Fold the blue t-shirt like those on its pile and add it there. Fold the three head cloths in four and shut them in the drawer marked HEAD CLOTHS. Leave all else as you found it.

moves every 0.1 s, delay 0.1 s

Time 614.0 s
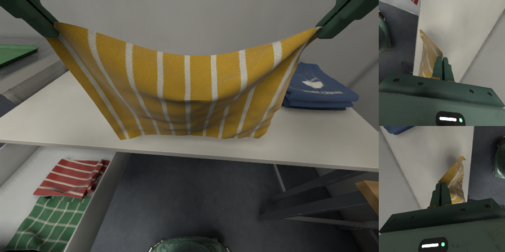C550 R546514306500589546500546411002e610492258 L448514306500589546500454589002e385493261 E500550

B472504479
B486502489
hold
hold
hold
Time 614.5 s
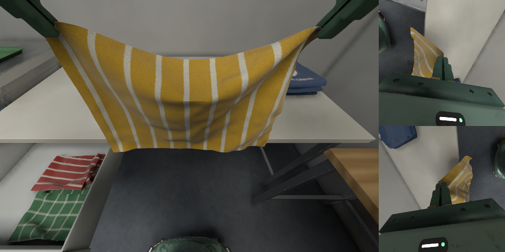C550 R546514306500589545500545411002e610492262 L448514306500589545500455589002e384493262 E500550

hold
hold
hold
R500500500
hold
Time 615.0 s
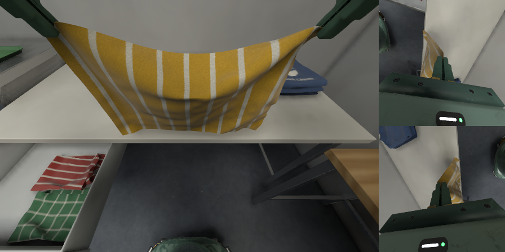C550 R546514306500589545500545411002e610492262 L448514306500589545500455589002e384493262 E500550

hold
hold
hold
hold
hold
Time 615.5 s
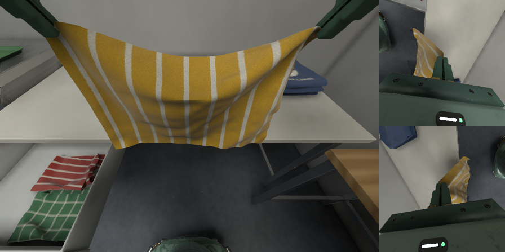C550 R546514306500589545500545411002e610492262 L448514306500589545500455589002e384493262 E500550

hold
hold
hold
hold
R500506499 L500506499
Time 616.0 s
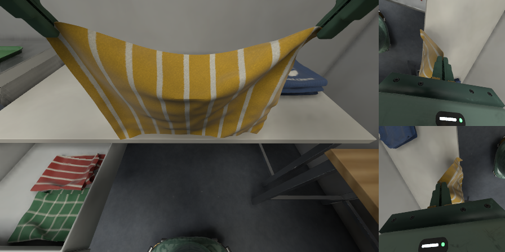C550 R546514306500589545500545411002e610492262 L448514306500589545500455589002e384493262 E500550

R501513498 L499513498
R502521497 L498521498
R502526496499500500500 L498527497499500500500
R502529497 L498530496
R503530497 L498530496
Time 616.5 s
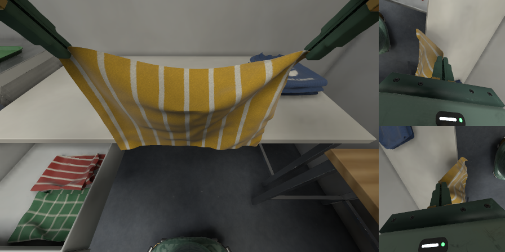C550 R546524305501589545500545411002e613498263 L447524305500589545500455589002e380498263 E500550

R503530496 L498529496
R502528496 L498528497
R501523497499500500500 L498523497499500500500
R501516498 L498516498
R501508498 L499508498
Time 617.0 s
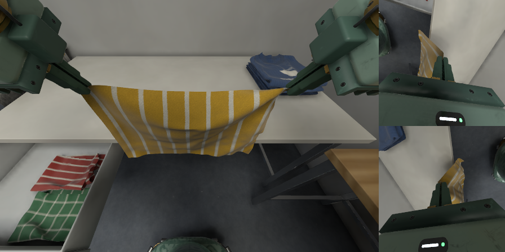C550 R548538303501590544500544410002e616504265 L446538304500590544500456590002e377505264 E500550

hold
L500500499
hold
hold
hold
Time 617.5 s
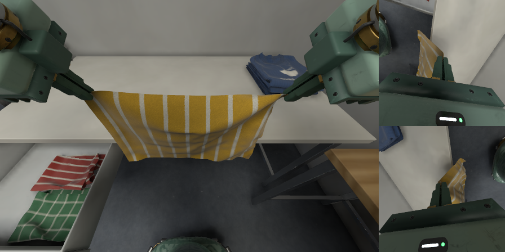C550 R548540303500590544500544410002e617505265 L446540303500590544500456590002e377505264 E500550

hold
hold
hold
hold
hold
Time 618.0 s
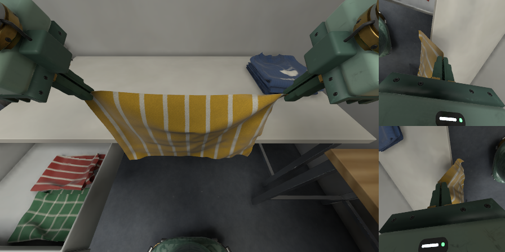C550 R548540303500590544500544410002e617505265 L446540303500590544500456590002e377505264 E500550

hold
hold
hold
hold
hold
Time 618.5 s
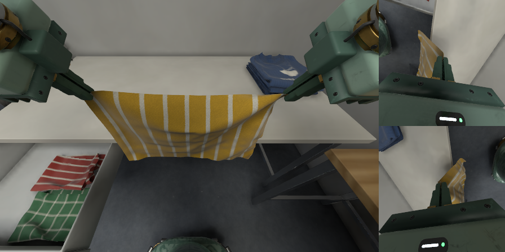C550 R548540303500590544500544410002e617505265 L446540303500590544500456590002e377505264 E500550

hold
R501502506501500500500 L500502506501500500500
R501506513502500500500 L500505513502500500500
R500510522503500501500 L500510521503500500500
R500512527504500501500 L499512527504500500500
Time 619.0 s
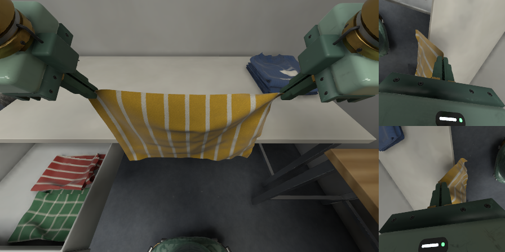C550 R548542309500589546500546411002e617507267 L446542309500589546500454589002e377508267 E500550

R501513529505500500500 L499513529504500500500
R501513529505500500500 L500514529505500500500
R500513529505500500500 L500514529505500501500
R500514529505500500500 L500514529505500500500
R500514529504500500500 L500514529504500500500
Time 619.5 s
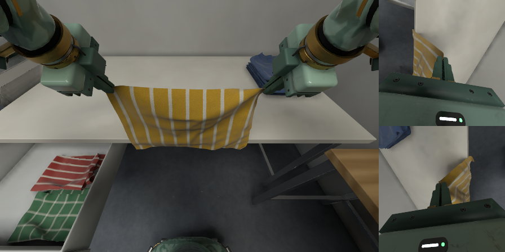C550 R548550324500585552500552415002e615515273 L446550325500585552500448585002e379516273 E500550

R500514528504500501500 L500515528504500500500
R500514528504500501500 L500515528504501500500
R500515528504500500500 L500515528504501500500
R500515528504500500500 L500515528504500500500
R500515528504500500500 L500516528504500500500
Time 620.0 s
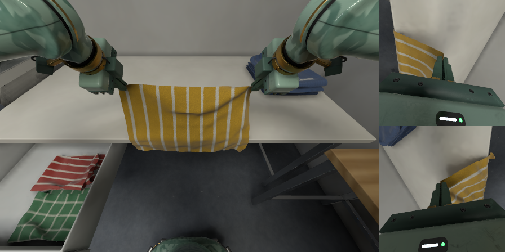C550 R548558340500582557500557418002e613524279 L446558340500582557501443582002e381524279 E500550

R500516528504500500500 L500516528504500500500
R500517527504500500500 L500516527
R500517527 L500517526503500499500
R500518526503500501500 L501518526503500500500
R500518526 L500519526503500500500
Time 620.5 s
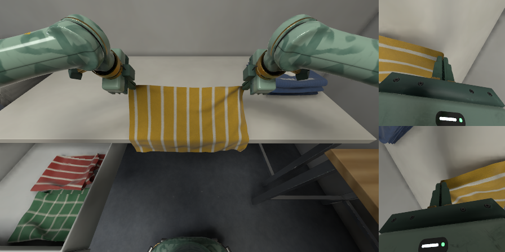C550 R548568354500579561499561421002e610532284 L446568355500579561501439579002e385531284 E500550

R500519525503500500500 L501519525
R500518525503500500500 L500518525503500500500
R500518526503500500500 L500518525
R500517526 L500518526503500499500
R500517527502500500500 L501517527
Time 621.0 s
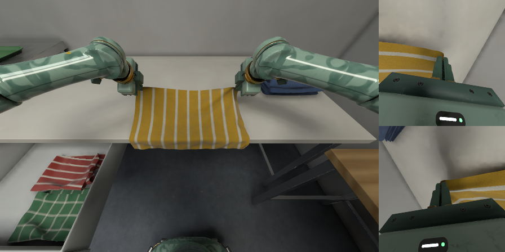C550 R548578368500577563500563423002e604539288 L446578369500577564500436577002e390539289 E500550

R500516527503500500500 L500516527502500500500
R500515528 L500515527502500500500
R500514528502500500500 L500514528503500500500
R500513527503500500500 L500514527
R500510522 L500511522502500500500
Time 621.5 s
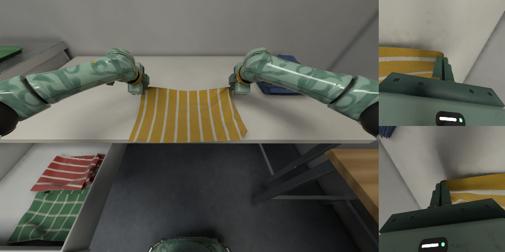C550 R548587383500575566500566425002e596545293 L446587384500575566500434575002e398545294 E500550

R500507516 L501507516e511502506
R500502508e495499503 L501502508
L500499502
R500498500
hold
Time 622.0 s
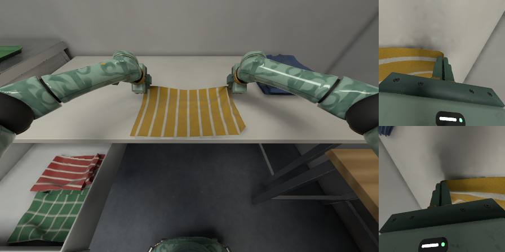C550 R548588388500574567500567426002e593545295 L446589388500575567500433575002e401545295 E500550

hold
hold
hold
R500499499
R500499498 L501499499
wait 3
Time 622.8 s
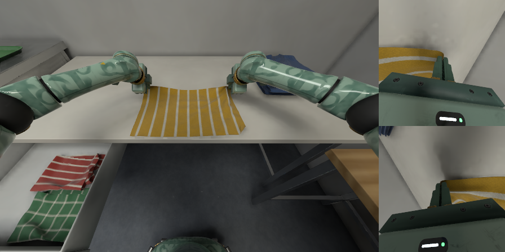C550 R548589388500575567500567425002e594545295 L446589388500575567500433575002e401545295 E500550

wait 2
B502500500
B505500500
B508500500
B510500500
B512500500
B514500500
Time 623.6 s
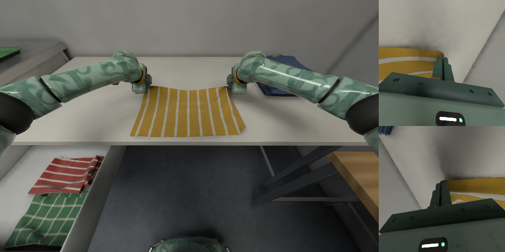C550 R548589388500575567500567425002e594545295 L446589388500575567500433575002e401545296 E500550

B515500500
B516500500
B517500500
B516500500
B515500500
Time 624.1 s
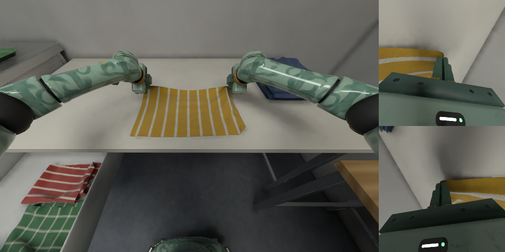C550 R548589388500575567500567425002e594545295 L446589388500575567500433575002e401545296 E500550

B514500500
B513500500
B511500500
B509500500
B506500500
